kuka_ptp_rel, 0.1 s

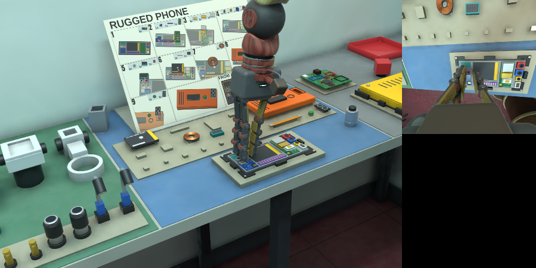R joints -45 29 32 98 27 17 13, 382 410 40, -3 16 -99, 12 -98 -16, 17. Torso joints 256. Camera -375 778 545, 83 -29 -48, -36 -93 -6

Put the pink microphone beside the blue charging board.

PTP_REL {A1 0.31, A2 0.81, A3 -1.38, A4 -0.15, A5 -2.84, A6 0.77, A7 2.72}
GRIP(37.8)
